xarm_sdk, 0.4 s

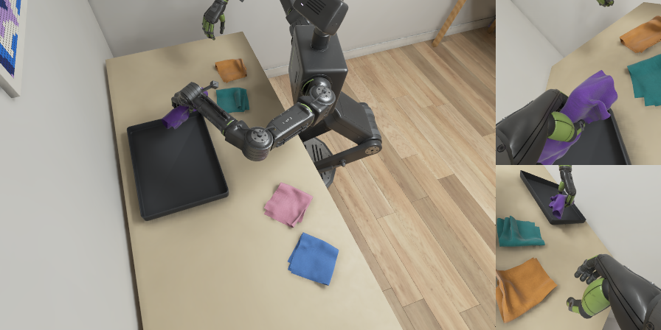R 430 -291 949, -1 1 -100, 71 71 0, 41, tips 15 19 124, 21 75 125, 4 75 125, -12 76 122, -28 78 109. L 543 128 888, 1 -2 -100, -54 84 -2, 0, tips 17 -44 122, 21 -59 125, 4 -57 124, -13 -55 122, -28 -58 109. Base. Camera 335 984 1835, -2 -52 -85, -100 4 0
right.set_servo_cartesian([430.4, -291.0, 948.8, 179.9, -0.6, 134.8])
right.set_gripper_position(365)
right.move_thumb(15.2, 18.9, 124.0)
right.move_index(21.3, 75.0, 125.3)
right.move_middle(4.1, 75.2, 125.1)
right.move_ring(-12.4, 75.7, 121.6)
right.move_little(-27.6, 77.6, 109.4)
left.set_servo_cartesian([543.1, 127.6, 887.9, -178.6, -0.2, -147.6])
left.set_gripper_position(0)
left.move_thumb(16.5, -43.9, 122.1)
left.move_index(20.6, -58.8, 124.8)
left.move_middle(3.8, -57.5, 124.3)
left.move_ring(-12.7, -54.7, 122.1)
left.move_little(-27.7, -57.9, 109.1)
base.move(0.0, 0.0, 0.0)

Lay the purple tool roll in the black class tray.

right.set_servo_cartesian([430.1, -290.9, 948.9, 179.9, -0.6, 134.9])
right.set_gripper_position(367)
right.move_thumb(15.3, 18.7, 124.0)
right.move_index(21.2, 74.6, 125.3)
right.move_middle(4.1, 75.3, 125.1)
right.move_ring(-12.3, 75.5, 121.6)
right.move_little(-27.6, 77.5, 109.4)
left.set_servo_cartesian([574.5, 149.7, 882.6, -177.4, -0.1, -154.7])
left.set_gripper_position(1)
left.move_thumb(16.5, -53.1, 118.6)
left.move_index(20.8, -51.2, 122.8)
left.move_middle(4.0, -56.7, 123.3)
left.move_ring(-12.7, -54.3, 122.0)
left.move_little(-27.2, -56.7, 108.8)
